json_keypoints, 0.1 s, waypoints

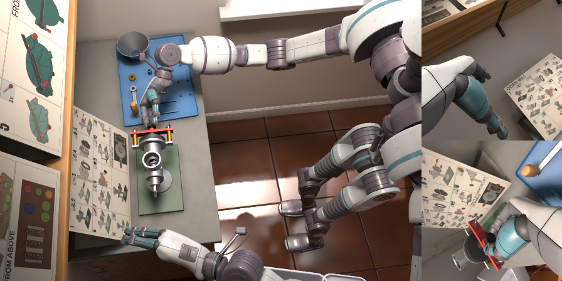R 714 -156 1026, -4 100 2, 52 4 -86, 13, tips 22 34 153, 24 79 155, 9 56 79. L 695 300 1216, 60 -22 -77, -72 26 -64, 119, tips 21 14 152, 30 -130 154, 6 -130 154. Base. Camera 571 515 2225, -4 -44 -90, -100 8 0
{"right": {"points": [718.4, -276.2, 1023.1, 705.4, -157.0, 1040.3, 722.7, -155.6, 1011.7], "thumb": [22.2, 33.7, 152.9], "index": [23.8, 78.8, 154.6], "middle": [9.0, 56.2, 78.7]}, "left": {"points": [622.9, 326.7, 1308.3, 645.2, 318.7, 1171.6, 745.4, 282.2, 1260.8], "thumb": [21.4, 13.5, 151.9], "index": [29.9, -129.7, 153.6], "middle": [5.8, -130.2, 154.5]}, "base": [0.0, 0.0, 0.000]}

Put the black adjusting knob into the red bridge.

{"right": {"points": [719.2, -276.2, 1023.3, 709.7, -156.7, 1035.0, 718.4, -155.9, 1017.0], "thumb": [24.4, 51.1, 148.2], "index": [26.1, 62.8, 149.8], "middle": [9.1, 55.3, 78.6]}, "left": {"points": [625.1, 326.4, 1308.3, 645.5, 318.9, 1171.3, 746.8, 281.8, 1259.0], "thumb": [21.3, 13.5, 151.9], "index": [30.0, -129.6, 153.6], "middle": [5.8, -130.1, 154.5]}, "base": [0.1, 0.3, 0.000]}
